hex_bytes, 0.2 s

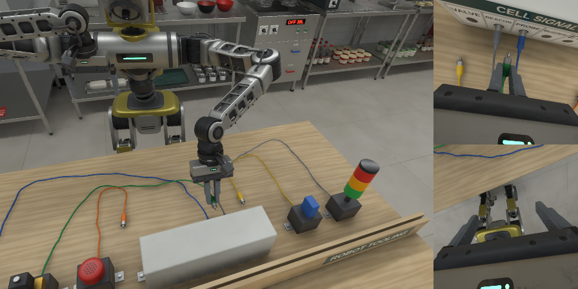R -343 436 697, 0 100 0, -98 0 -18, 110. L 25 616 450, 9 94 -34, -96 -1 -28, 13. Base. Camera 687, 4 67 74, 100 -6 0

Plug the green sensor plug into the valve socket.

8008008008008008000008A15F18698107FD7BCFFF800800800
